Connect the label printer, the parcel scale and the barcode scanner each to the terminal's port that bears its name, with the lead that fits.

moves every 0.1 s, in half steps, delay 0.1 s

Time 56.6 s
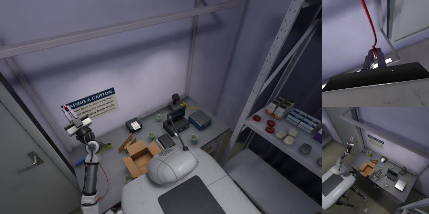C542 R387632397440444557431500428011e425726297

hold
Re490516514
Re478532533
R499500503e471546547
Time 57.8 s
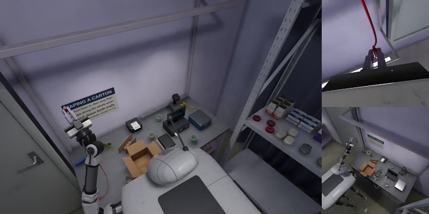C542 R389632392440444557431500427011e420737305

R509482469496496498500
R503474472494492494500
R502466477494490490500
R500458481494490490500
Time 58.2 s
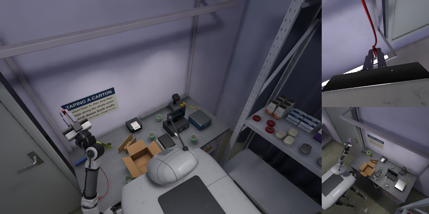C542 R390628386435448556434500424011e423729299

R499448487491490489500
R498440494492490491500
R499436503495492492500
R499434510497498495500
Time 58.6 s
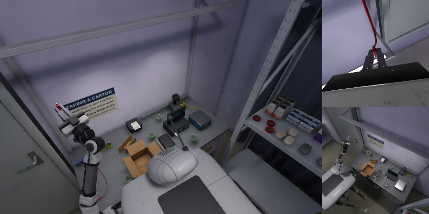C542 R390616384428456554440500420011e427712299

R499432517
R499430524501506502500
R498434534503510505500e496460545
R498438546504512507500e491470553
